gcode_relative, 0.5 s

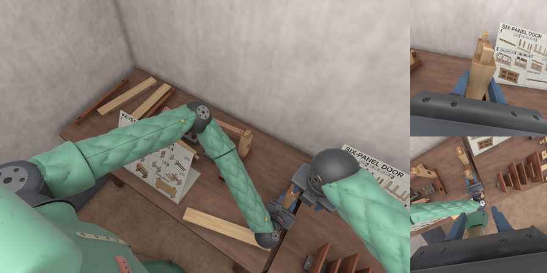R 593 -239 532, 14 0 -99, 0 -100 0, 56. L 740 -197 162, 96 12 -25, 12 -99 0, 40. Base. Camera 234 -222 1193, 38 40 -83, 71 -70 -1

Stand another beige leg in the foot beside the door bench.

T2 G91 G1 X0.6 Y-0.1 Z-1.2 A0.0 B0.0 C0.0 S52.6
